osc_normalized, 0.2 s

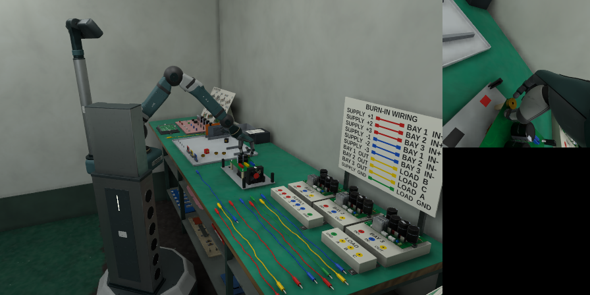R 340 -511 880, -12 -10 -99, 64 -77 0, 18, tips 15 24 125, 15 70 125, 6 44 74. Base. Camera -1328 -917 1527, 90 30 -33, 31 -95 -3

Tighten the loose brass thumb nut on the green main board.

[0.006, 0.002, 0.002, -0.071, 0.076, 0.125, 0.62, 0.000, 0.000, 0.000, 0.000, 0.000, 0.000, 0.000, 0.000, 0.000, 0.000, 0.000, 0.000]
